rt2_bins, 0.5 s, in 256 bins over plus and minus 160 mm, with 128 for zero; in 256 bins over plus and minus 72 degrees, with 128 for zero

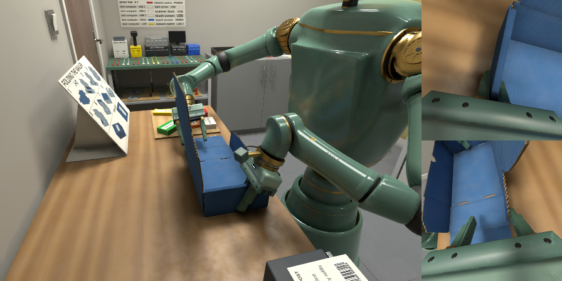R 490 -151 845, 1 71 -70, 99 -9 -8, 68. L 463 174 822, 42 -4 -91, -10 -100 0, 9. Base. Camera 703 612 1258, -30 -83 -47, -94 34 1

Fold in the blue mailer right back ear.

0 91 173 131 128 128 128 98 128 128 128 128 129 128 245 128 128 128
